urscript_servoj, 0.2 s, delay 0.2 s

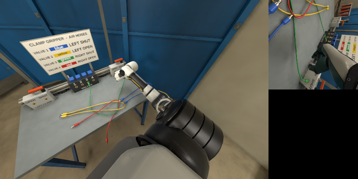R joints 17 36 92 45 -67 -82, 547 -444 118, 50 -46 -73, 42 87 -25, 14, tips 15 27 124, 15 67 125, 6 44 74, -10 41 66, -21 40 59. Torso joints 438. Base. Head -48 49. Camera 45 -58 688, 44 -49 -76, -74 -67 0
servoj([0.2912, 0.6307, 1.6119, 0.7910, -1.1659, -1.4260])
rq_move(219)
set_thumb([0.015, 0.027, 0.124])
set_index([0.015, 0.067, 0.125])
set_middle([0.006, 0.044, 0.074])
set_ring([-0.010, 0.041, 0.066])
set_little([-0.021, 0.040, 0.059])
set_torso([0.438])
set_base([0.000, 0.000, 0.0000])
set_head([-0.8393, 0.8557])

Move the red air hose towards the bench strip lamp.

servoj([0.2890, 0.6360, 1.6106, 0.7978, -1.1618, -1.4269])
rq_move(221)
set_middle([0.006, 0.043, 0.074])
set_little([-0.021, 0.040, 0.060])
set_base([0.019, 0.059, -0.0581])
